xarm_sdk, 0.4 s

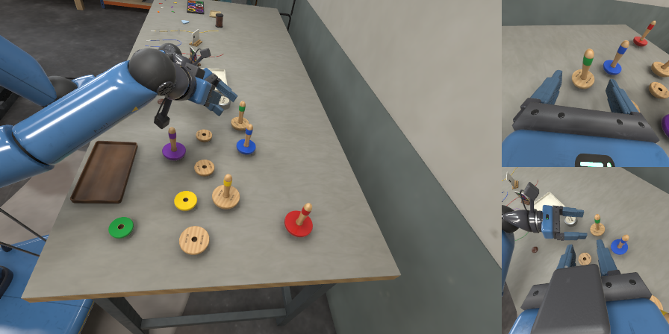R 595 369 183, 27 74 -61, 94 -34 0, 42. L 628 502 72, 87 -31 -39, -34 -94 0, 83. Camera 705 -187 558, 4 67 -74, 99 9 14
right.set_servo_cartesian([594.5, 368.6, 182.7, 180.0, -52.2, 70.2])
right.set_gripper_position(381)
left.set_servo_cartesian([628.3, 502.4, 72.4, 179.6, -67.1, -19.5])
left.set_gripper_position(751)

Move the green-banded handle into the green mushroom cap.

right.set_servo_cartesian([594.8, 368.4, 182.4, 180.0, -52.2, 70.2])
left.set_servo_cartesian([669.1, 488.3, 43.0, 179.7, -67.0, -19.5])
